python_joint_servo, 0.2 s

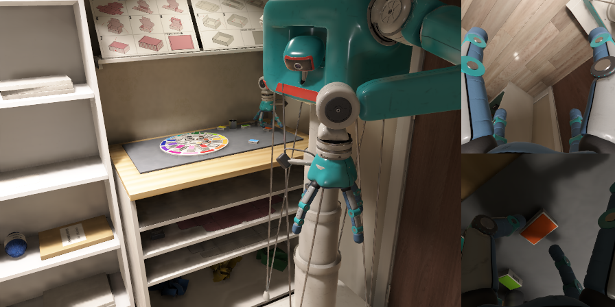R joints -49 16 58 83 51 -76 -89, -176 -634 41, -1 -1 -100, 97 24 -1, 43, tips 0 -28 123, 94 0 111, 0 28 124, -96 0 109. L joints 19 77 -35 116 -107 80 -51, 343 423 198, 0 0 -100, 0 -100 0, 126, tips 0 73 123, 73 0 123, 0 -73 123, -73 0 123. Torso joints 618. Base. Camera 753 869 550, -40 -85 -35, -90 44 -4
right.servo_j([-0.852, 0.272, 1.005, 1.443, 0.882, -1.334, -1.561])
right.gripper.move(0.043)
right.move_thumb(0.000, -0.028, 0.123)
right.move_index(0.094, 0.000, 0.111)
right.move_middle(0.000, 0.028, 0.124)
right.move_ring(-0.096, 0.000, 0.109)
left.servo_j([0.336, 1.350, -0.614, 2.023, -1.875, 1.404, -0.897])
left.gripper.move(0.126)
left.move_thumb(0.000, 0.073, 0.123)
left.move_index(0.073, 0.000, 0.123)
left.move_middle(0.000, -0.073, 0.123)
left.move_ring(-0.073, 0.000, 0.123)
torso.move(0.618)
base.move(0.000, 0.000, 0.000)

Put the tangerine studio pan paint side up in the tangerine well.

right.servo_j([-0.843, 0.273, 1.000, 1.423, 0.877, -1.320, -1.568])
right.gripper.move(0.033)
right.move_thumb(0.000, -0.024, 0.124)
right.move_index(0.096, 0.000, 0.109)
right.move_middle(0.000, 0.022, 0.124)
